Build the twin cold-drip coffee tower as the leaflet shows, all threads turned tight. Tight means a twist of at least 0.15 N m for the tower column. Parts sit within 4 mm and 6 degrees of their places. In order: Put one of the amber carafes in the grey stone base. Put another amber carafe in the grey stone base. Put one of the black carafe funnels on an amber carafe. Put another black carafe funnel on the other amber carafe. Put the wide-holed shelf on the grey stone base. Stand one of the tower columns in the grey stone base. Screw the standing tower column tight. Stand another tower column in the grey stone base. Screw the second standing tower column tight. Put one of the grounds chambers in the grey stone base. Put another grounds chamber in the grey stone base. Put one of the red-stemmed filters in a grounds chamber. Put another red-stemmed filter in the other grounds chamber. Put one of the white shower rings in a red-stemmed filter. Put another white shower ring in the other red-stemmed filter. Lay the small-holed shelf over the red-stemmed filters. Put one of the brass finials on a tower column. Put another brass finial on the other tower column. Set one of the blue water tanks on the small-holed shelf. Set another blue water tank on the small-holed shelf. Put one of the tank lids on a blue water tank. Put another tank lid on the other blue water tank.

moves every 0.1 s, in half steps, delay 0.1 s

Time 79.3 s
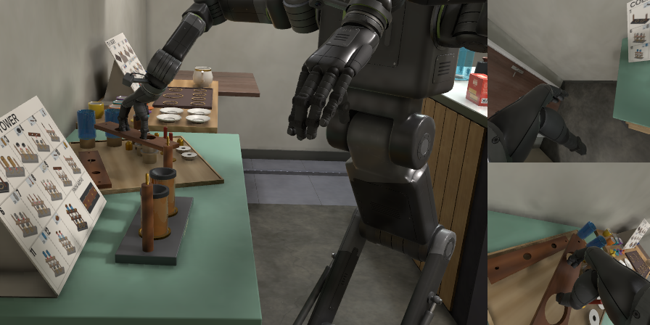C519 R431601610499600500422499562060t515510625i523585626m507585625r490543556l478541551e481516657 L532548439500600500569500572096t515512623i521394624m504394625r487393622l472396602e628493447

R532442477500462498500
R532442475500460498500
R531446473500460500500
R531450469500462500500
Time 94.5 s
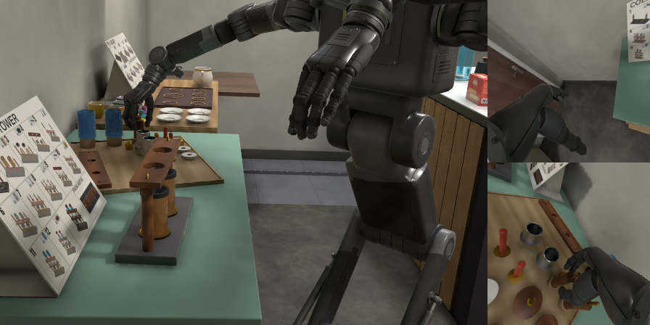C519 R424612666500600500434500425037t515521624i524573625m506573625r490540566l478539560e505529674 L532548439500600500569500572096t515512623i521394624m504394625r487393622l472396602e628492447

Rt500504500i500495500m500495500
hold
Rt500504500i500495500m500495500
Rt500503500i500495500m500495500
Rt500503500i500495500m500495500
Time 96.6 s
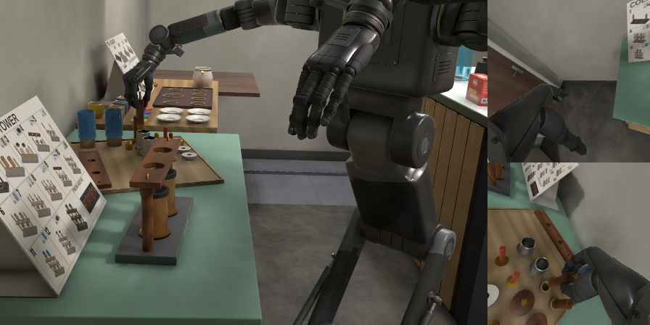C519 R424592666500600500433500425014t515530624i524559625m507559625r490541558l479540553e510521678 L532548439500600500569500572096t515512623i521394624m504394625r487393622l472396602e628492447

R509430446r500501498l500501498
R513448428
R516464416
R518474408r499501499l500501500
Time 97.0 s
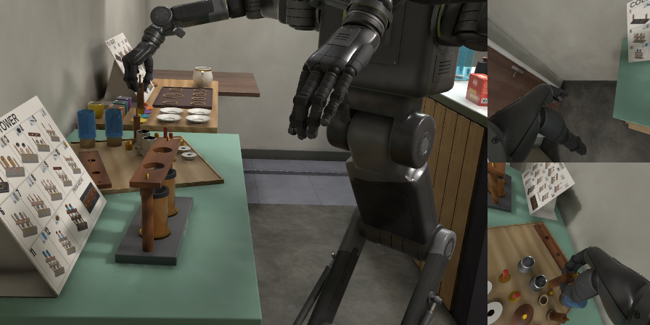C519 R426579654500600501434500425014t516530624i524559625m507559625r490542556l478541551e514513680 L532548440500600500569500572096t515512623i521394624m504394625r487393622l472396602e628492447

R520480404
R520482400
R522484396
R522484392498500500500
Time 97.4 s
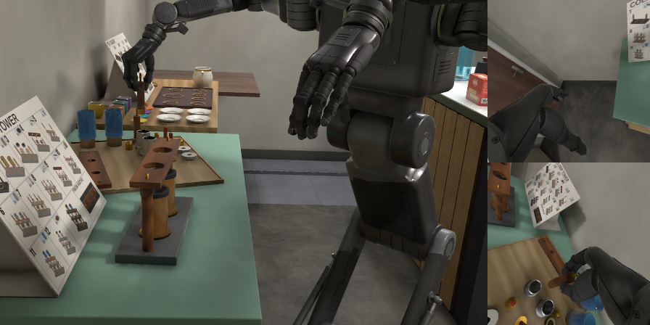C519 R430575633500600501434500425014t516530624i524559625m507559625r490542556l478542551e515508680 L532548439500600500569500572096t515512623i521394624m504394625r487393622l472396602e628492447

R522482392
R522482394
R522484392
R522484392
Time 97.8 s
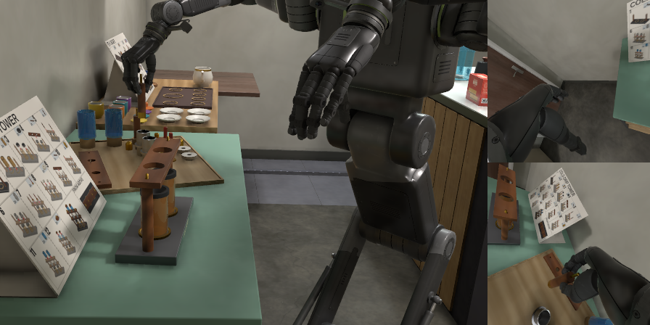C519 R435572610500600500434500425014t516530624i524559625m507559625r490542556l478542551e509503677 L532548439500600500569500572096t515512623i521394624m504394625r487393622l472396602e628492447

R522482394
R522482394
R522482394
R522482394
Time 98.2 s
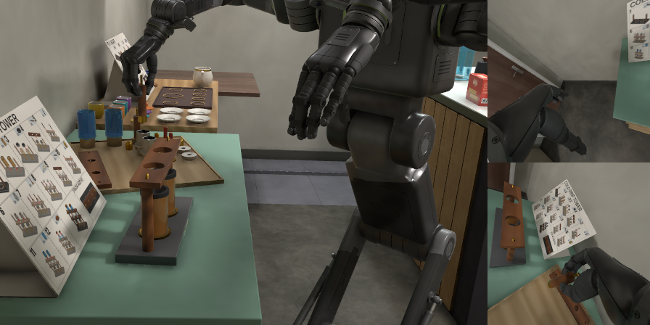C519 R440569587500600500434500425014t516530624i524559625m507559625r490542556l478542551e498504671 L532548439500600500569500572096t515512623i521394624m504394625r487393622l472396602e628492447

R524482394
R524482394
R522482394
R522484392
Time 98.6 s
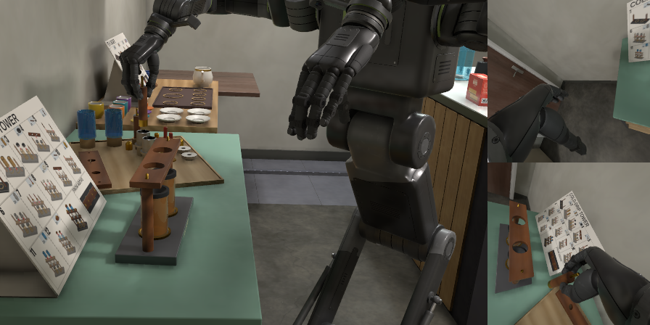C519 R444565564500600500433500425014t516530624i524559625m507559625r490542556l478542551e484511660 L532548439500600500569500572096t515512623i521394624m504394625r487393622l472396602e628492447

R524484394
R524484394
R522486396e448524397
R524488394e456520393
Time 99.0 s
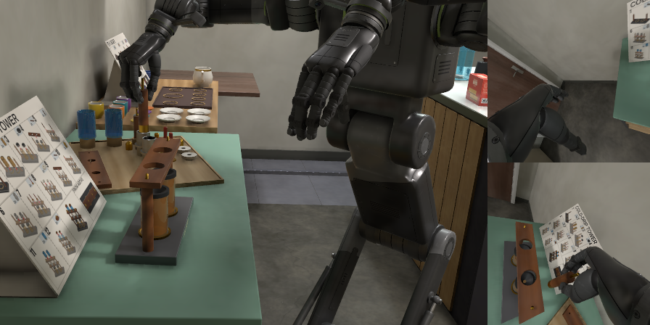C519 R449563541500600500433500425014t516530624i524559625m507559625r490542556l478542551e470521641 L532548439500600500569500572096t515512623i521394624m504394625r487393622l472396602e628492447

R524488396e466522391
R524492396e474516390
R524496396
R524496398
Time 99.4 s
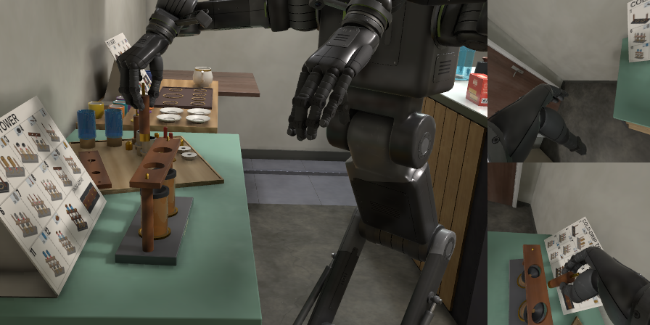C519 R453561518500600500433500425014t516530624i524559625m507559625r490542556l478542551e462525617 L532548439500600500569500573096t515512623i521394624m504394625r487393622l472396602e628492447

R524494396
R522498404
R520498418t503520493r500501500
R515506440
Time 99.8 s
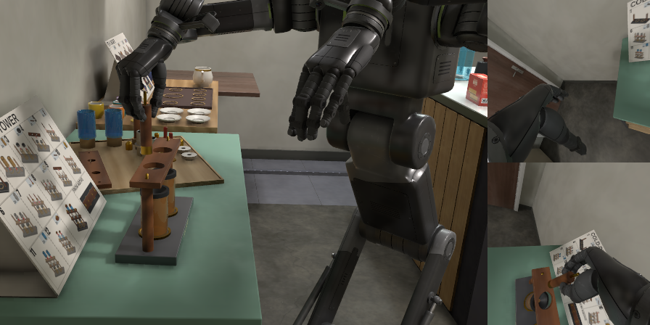C519 R458561496500600500433500425014t516530624i524559625m507559625r490543556l478542551e461527594 L532548439500600500569500572096t515512623i521394624m504394625r487393622l472396602e628492447

R509518462
R506522480e506508478
R502516494e502502492
R500508500
